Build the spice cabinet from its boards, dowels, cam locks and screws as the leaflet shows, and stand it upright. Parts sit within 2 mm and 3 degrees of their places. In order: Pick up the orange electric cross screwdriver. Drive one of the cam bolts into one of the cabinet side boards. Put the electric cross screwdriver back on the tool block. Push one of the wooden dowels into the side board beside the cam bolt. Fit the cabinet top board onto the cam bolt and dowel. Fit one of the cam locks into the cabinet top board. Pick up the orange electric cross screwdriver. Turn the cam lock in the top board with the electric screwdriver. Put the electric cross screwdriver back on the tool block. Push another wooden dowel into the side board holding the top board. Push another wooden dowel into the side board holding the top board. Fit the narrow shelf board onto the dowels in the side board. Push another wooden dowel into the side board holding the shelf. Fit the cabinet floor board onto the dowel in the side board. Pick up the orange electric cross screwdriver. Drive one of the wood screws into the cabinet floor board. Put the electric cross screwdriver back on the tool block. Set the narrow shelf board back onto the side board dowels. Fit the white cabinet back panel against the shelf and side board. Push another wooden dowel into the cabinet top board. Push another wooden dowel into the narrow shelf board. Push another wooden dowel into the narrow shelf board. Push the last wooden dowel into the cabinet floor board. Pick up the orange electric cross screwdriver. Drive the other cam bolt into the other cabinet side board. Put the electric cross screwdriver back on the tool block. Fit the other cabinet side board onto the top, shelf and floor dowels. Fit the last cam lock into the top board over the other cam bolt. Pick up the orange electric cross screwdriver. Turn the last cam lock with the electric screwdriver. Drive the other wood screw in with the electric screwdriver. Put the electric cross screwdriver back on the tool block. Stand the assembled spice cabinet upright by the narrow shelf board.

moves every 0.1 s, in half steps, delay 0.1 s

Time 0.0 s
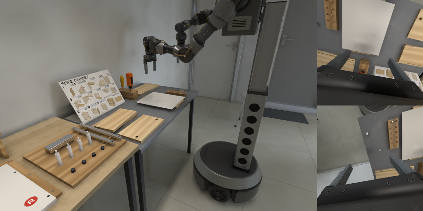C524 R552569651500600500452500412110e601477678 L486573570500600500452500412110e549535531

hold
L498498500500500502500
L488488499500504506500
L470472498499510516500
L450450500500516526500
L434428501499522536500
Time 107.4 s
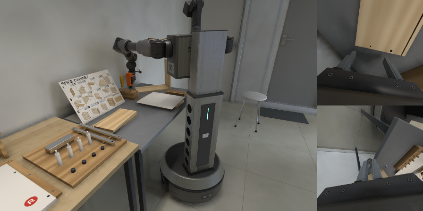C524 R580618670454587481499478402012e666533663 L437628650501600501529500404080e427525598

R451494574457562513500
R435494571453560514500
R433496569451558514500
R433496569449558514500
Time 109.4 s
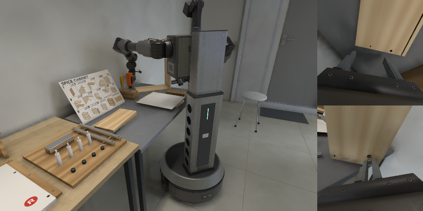C524 R528627679403518483476449582012e633597644 L437628650501600501529500404080e427525598

hold
R500498500 L502504500
L504528500
L508550501
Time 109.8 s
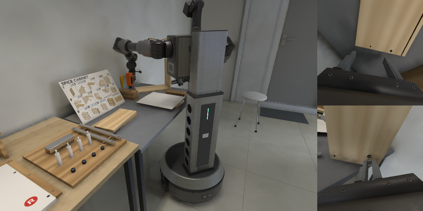C524 R528627679403518483476449582012e633597644 L437628650501600501529500404080e427526598

R494500498 L510542501
R488498497 L508516503
R486496495e482506495 L506500502
R488496495e481508493
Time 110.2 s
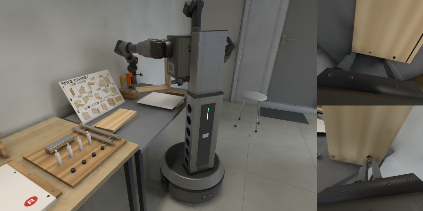C524 R526627679403518483476449582012e633597644 L438635650501600500529500404080e429531600

R492498495
hold
hold
R500500500
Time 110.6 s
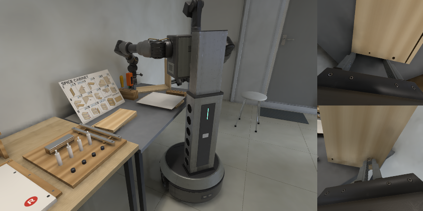C524 R524627678403518483476449582012e630598643 L439635650501600501529500404080e429530600

hold
R500500500
R500502500
Re494504498
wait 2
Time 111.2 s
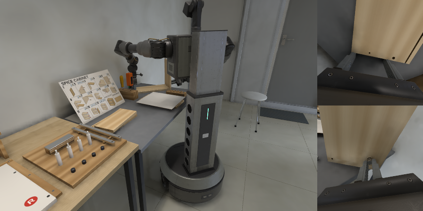C524 R524627678403518483476448582012e630598642 L439635650500600501529500404080e429530600

hold
R496498498
R492500497e486504497
R488500495e480506496
R488500495e482506497
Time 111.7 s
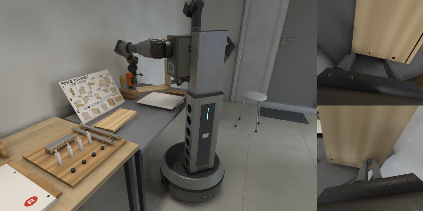C524 R524627678403518483476448582012e628599642 L439635650500600501529500404080e429530600

R492500499500500500500e490504497
hold
hold
R496500498500500500510
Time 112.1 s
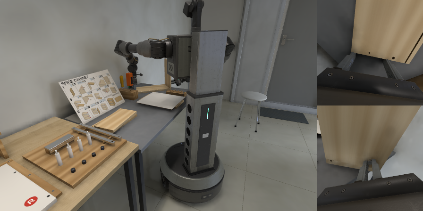C524 R522627677403518482476448582012e626599641 L439635650500600500529500404080e429530600

R496500498500500500508
hold
hold
R498500498
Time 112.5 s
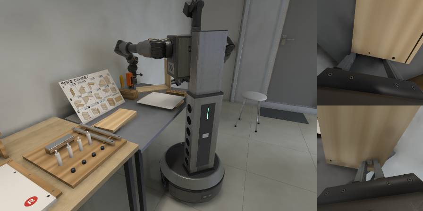C524 R522627677403518482476449582020e626599641 L439635650500600500529500404080e429530600

R508500501
R518502505500500500480
R515504509
R505508508
R498508504
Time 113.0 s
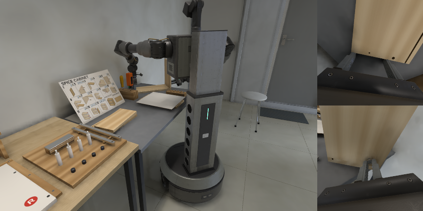C524 R524627678403517482476448582012e627599642 L439635650500600501529500404080e429530600

hold
R492500497
R483500493
R477500492
